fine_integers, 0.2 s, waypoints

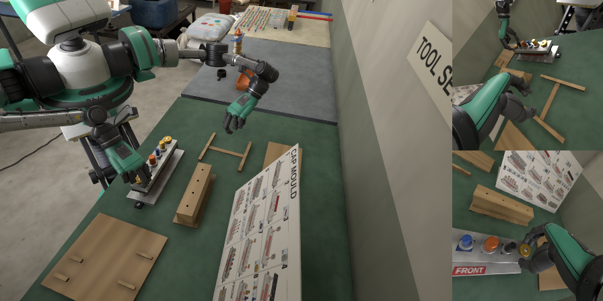R 427 -2 92, 1 1 -100, 97 26 1, 36, tips 15 21 124, 24 72 126, 7 72 125, -10 41 60, -22 40 55. L 435 367 134, -1 -1 -100, 0 100 -1, 31, tips 15 -24 125, 24 -70 126, 7 -70 126, -10 -40 66, -21 -39 60. Base. Camera 968 -104 702, -56 46 -70, 60 80 4
42681,-236,9160,19096,24925,124,3571,1497,2137,12449,2414,7241,12557,675,7175,12516,-976,4123,6034,-2174,3965,5508,43473,36713,13397,40,-31310,79,3138,1501,-2356,12455,2354,-6988,12577,670,-7002,12561,-993,-4031,6600,-2147,-3884,5958,0,0,0

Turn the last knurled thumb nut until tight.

42705,-224,9132,17769,25895,122,3918,1497,1837,12449,2414,7441,12557,675,7475,12516,-976,4023,6534,-2174,3965,5708,43474,36713,13403,41,-31311,78,3143,1519,-2361,12457,2351,-6993,12575,668,-7061,12558,-994,-4030,6602,-2086,-3898,5891,-6,-3,0
